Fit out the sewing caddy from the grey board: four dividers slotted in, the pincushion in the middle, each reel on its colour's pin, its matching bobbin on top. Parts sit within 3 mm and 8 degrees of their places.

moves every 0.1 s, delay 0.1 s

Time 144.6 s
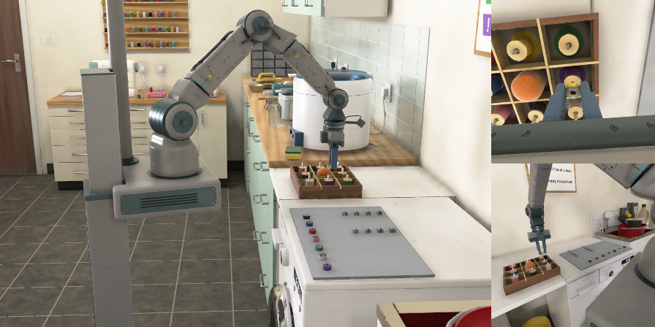C515 R577630717500600500503500400019e510516702

R524504540
R518507530
R511509519
R505506509
hold
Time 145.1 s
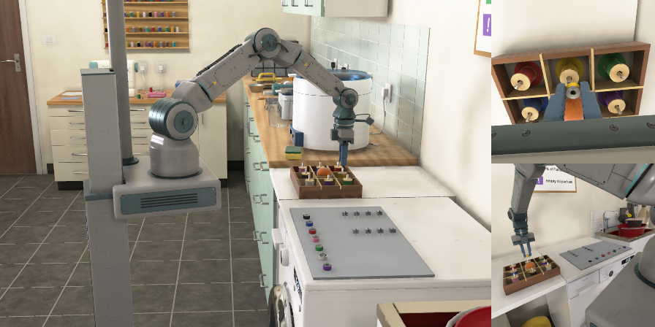C515 R588633735500600500503500400019e516529710

R500500500500499500500
hold
hold
R500504500
R500507500
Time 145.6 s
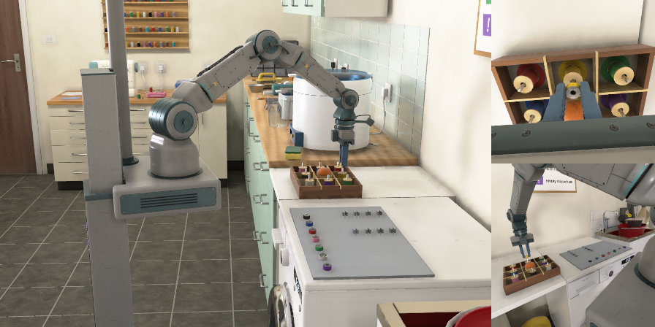C515 R588634736500600500504500400019e517530711

R500511500
R500512500
R500512500
R500511500
R500507500
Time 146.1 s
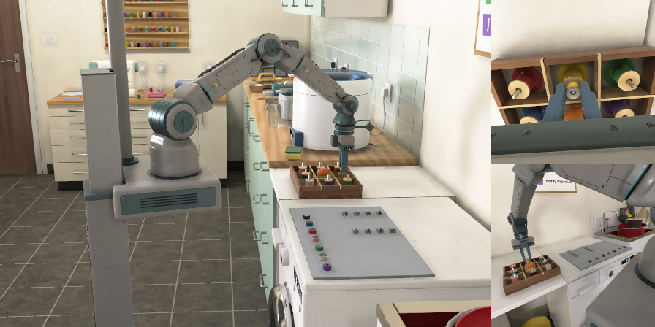C515 R588639736500600500504500400019e518532711

hold
hold
R500502499500500500510
hold
R500500500
